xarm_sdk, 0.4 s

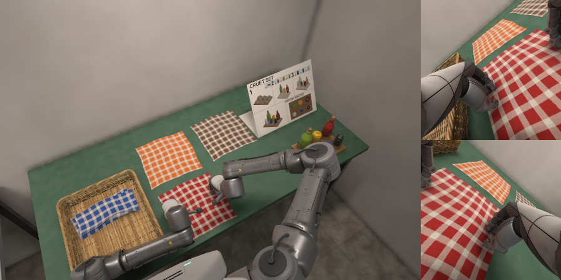R 557 -269 22, -2 -1 -100, 99 14 -2, 21, tips 15 32 135, 25 68 135, 6 70 135, -12 70 132. L 525 -68 23, -3 -1 -100, -99 -15 3, 21, tips 15 -32 134, 25 -69 136, 6 -70 136, -11 -70 131. Base. Camera 1 -39 1165, 59 -22 -78, -36 -93 -1
right.set_servo_cartesian([556.6, -269.3, 22.4, -178.6, 0.2, 98.2])
right.set_gripper_position(172)
right.move_thumb(15.5, 31.9, 134.5)
right.move_index(25.0, 68.3, 135.1)
right.move_middle(6.4, 69.8, 135.2)
right.move_ring(-11.6, 70.2, 131.5)
left.set_servo_cartesian([525.2, -67.6, 23.3, 178.3, -0.3, -81.1])
left.set_gripper_position(176)
left.move_thumb(15.5, -31.9, 134.5)
left.move_index(24.7, -69.3, 135.5)
left.move_middle(6.5, -69.9, 135.7)
left.move_ring(-11.5, -70.1, 131.3)
base.move(0.0, 0.0, 0.0)

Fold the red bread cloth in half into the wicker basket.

right.set_servo_cartesian([562.8, -268.8, 22.0, -177.1, 0.1, 98.7])
right.set_gripper_position(209)
right.move_thumb(15.1, 30.0, 134.5)
right.move_index(25.0, 71.1, 135.4)
right.move_middle(6.4, 72.0, 135.2)
right.move_ring(-11.5, 72.4, 131.5)
left.set_servo_cartesian([533.8, -66.9, 22.9, 177.2, -0.2, -81.1])
left.set_gripper_position(214)
left.move_thumb(15.1, -29.7, 134.5)
left.move_index(24.7, -71.5, 135.6)
left.move_middle(6.5, -72.2, 135.7)
left.move_ring(-11.4, -72.3, 131.3)
base.move(0.0, -0.1, 0.0)
